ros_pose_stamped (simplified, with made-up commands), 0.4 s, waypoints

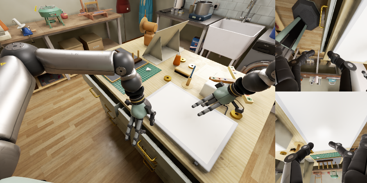R 581 -298 177, 29 28 -91, -68 73 1, 42, tips 0 -30 145, 23 102 129, 0 29 147, -23 99 132. L 396 3 173, -25 -33 -91, 80 -60 0, 35, tips 0 27 145, 23 -102 129, 0 -25 147, -23 -100 132. Base. Head 8 46. Camera 135 10 672, 68 10 -72, 14 -99 0
right_pose: {position: {x: 0.5810, y: -0.2980, z: 0.1769}, orientation: {x: -0.360, y: 0.910, z: 0.079, w: 0.191}}
right_gripper: {position: 0.0415}
right_thumb: {thumb_x: 0.0000, thumb_y: -0.0302, thumb_z: 0.1447}
right_index: {index_x: 0.0230, index_y: 0.1025, index_z: 0.1292}
right_middle: {middle_x: 0.0000, middle_y: 0.0291, middle_z: 0.1467}
right_ring: {ring_x: -0.0230, ring_y: 0.0991, ring_z: 0.1323}
left_pose: {position: {x: 0.3959, y: 0.0032, z: 0.1729}, orientation: {x: 0.875, y: 0.437, z: -0.188, w: 0.093}}
left_gripper: {position: 0.0346}
left_thumb: {thumb_x: 0.0000, thumb_y: 0.0269, thumb_z: 0.1450}
left_index: {index_x: 0.0230, index_y: -0.1022, index_z: 0.1294}
left_middle: {middle_x: 0.0000, middle_y: -0.0254, middle_z: 0.1468}
left_ring: {ring_x: -0.0230, ring_y: -0.1000, ring_z: 0.1316}
base: {forward: 0.0000, left: 0.0000, turn_left: 0.000}
head: {pan: 0.144, tilt: 0.803}

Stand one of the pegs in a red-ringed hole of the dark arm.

right_pose: {position: {x: 0.5810, y: -0.2978, z: 0.1770}, orientation: {x: -0.360, y: 0.910, z: 0.079, w: 0.191}}
right_gripper: {position: 0.0423}
right_thumb: {thumb_x: 0.0000, thumb_y: -0.0301, thumb_z: 0.1455}
right_index: {index_x: 0.0230, index_y: 0.1029, index_z: 0.1295}
right_middle: {middle_x: 0.0000, middle_y: 0.0292, middle_z: 0.1467}
right_ring: {ring_x: -0.0230, ring_y: 0.1021, ring_z: 0.1294}
left_pose: {position: {x: 0.3965, y: 0.0026, z: 0.1727}, orientation: {x: 0.875, y: 0.436, z: -0.188, w: 0.094}}
left_gripper: {position: 0.0341}
left_thumb: {thumb_x: 0.0000, thumb_y: 0.0265, thumb_z: 0.1449}
left_index: {index_x: 0.0230, index_y: -0.1026, index_z: 0.1286}
left_middle: {middle_x: 0.0000, middle_y: -0.0253, middle_z: 0.1469}
left_ring: {ring_x: -0.0230, ring_y: -0.1031, ring_z: 0.1291}
base: {forward: 0.0862, left: 0.1006, turn_left: -0.044}
